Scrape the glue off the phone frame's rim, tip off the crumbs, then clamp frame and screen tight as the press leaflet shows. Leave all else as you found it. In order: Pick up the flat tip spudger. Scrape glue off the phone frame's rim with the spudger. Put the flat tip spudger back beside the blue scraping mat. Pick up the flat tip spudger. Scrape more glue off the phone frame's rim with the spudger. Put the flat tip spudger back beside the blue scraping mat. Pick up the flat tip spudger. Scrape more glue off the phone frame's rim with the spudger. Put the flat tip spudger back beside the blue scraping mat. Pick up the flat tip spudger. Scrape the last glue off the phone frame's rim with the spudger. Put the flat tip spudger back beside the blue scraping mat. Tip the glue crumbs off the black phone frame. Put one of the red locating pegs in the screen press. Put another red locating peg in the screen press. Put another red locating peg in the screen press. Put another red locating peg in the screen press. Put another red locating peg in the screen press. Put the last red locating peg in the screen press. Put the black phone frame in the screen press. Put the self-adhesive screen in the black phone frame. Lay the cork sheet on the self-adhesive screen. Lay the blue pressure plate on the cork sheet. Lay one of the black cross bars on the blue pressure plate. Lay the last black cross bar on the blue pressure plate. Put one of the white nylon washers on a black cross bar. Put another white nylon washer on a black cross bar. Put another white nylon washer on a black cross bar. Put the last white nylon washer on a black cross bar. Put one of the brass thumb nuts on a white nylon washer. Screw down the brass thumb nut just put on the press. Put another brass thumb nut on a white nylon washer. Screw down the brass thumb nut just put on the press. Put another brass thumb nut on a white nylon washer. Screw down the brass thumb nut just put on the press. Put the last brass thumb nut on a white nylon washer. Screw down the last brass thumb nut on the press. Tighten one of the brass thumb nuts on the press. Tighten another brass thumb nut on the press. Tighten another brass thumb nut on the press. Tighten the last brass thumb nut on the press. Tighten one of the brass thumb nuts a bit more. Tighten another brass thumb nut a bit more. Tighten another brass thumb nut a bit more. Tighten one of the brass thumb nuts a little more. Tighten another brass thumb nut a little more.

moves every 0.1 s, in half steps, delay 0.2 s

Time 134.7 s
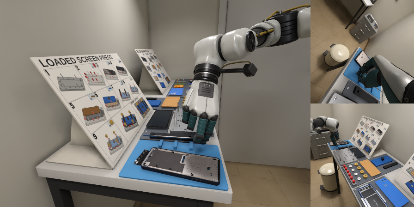C518 R526555339484598511478507403000t515540624i524551625m506552624r490543556l478542551e605489395

R503508500500500500500
R503504500
hold
hold
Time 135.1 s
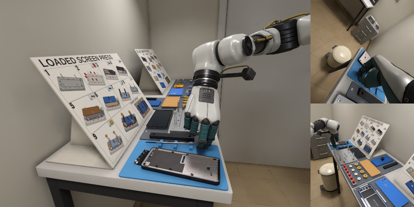C518 R526558339486598510479507403000t515540624i524551625m506552624r490543556l478542551e606496394

Rt502510497i498496498m499495498
Rt501503499i499499499m500498499
Rt500499500i500501500m500501500
Rt500497500i501503500m500503500
Rt500495500i501505500m500505500
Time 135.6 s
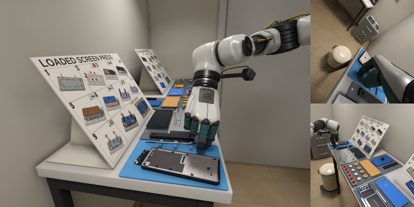C518 R526558339486599510479507403000t514540624i524551625m506553625r490543556l478542551e606496394

Rt501495499i501509500m500506500r500498504l500498504
Rt501497500i500510501m500504501l500499503
Ri500509501r500498507l501498506
Ri499507501
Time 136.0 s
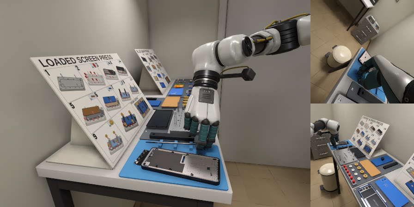C518 R526558339486598510479507403006t514535624i524555624m506558625r490542556l478541552e606496394

Rr500500504l500500503
Ri500504501r500500502l500500502
Rr500500502l500500502
Ri501502502r500500502
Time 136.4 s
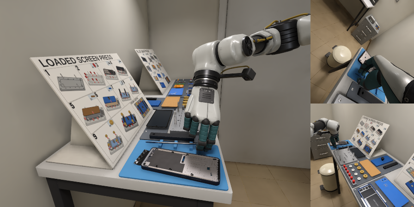C518 R526558339486599510479507403012t515534624i523561625m506560625r490541564l478539558e606496394

hold
hold
Ri501502501
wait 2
R503500500503500492500i500502501
R500498500508498485500
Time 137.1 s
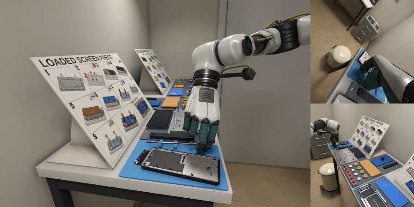C518 R526558339486598510479507403011t515534624i524560626m506560625r490541566l478539559e606496394

R499500499509498478500
R499500499511498476500i501500500
R500500500509498478500i501499499
R501498499508498482500
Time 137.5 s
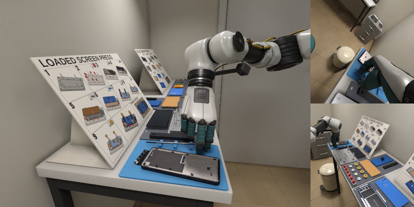C518 R526557339497599514480513403012t515534624i523562627m506560625r490541566l478539559e604509387

R503498500506498486500i500499499
R504500499
R504498499503500497500i500499500
hold
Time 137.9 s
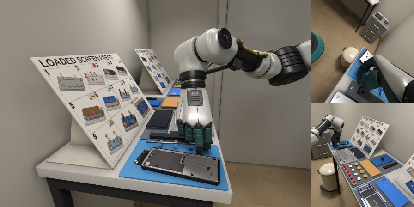C518 R526558339509598518484520403011t515534624i524560625m506559625r490541566l478539559e599518376

R503498500
hold
Ri499500500m500501500
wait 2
Rt500505500i500495500m500496500
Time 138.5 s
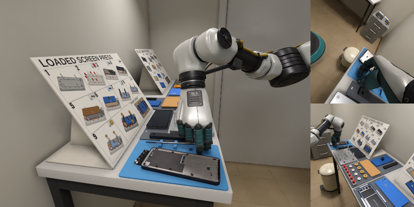C518 R526558339509598519484521403011t515534624i523559625m506559625r490541566l478539559e598518374

hold
Rt500505500i500494500m500495500
Rt500505500i500494500m500495500
Rt500504500m500495500
Rt500501499i500498499m500500499
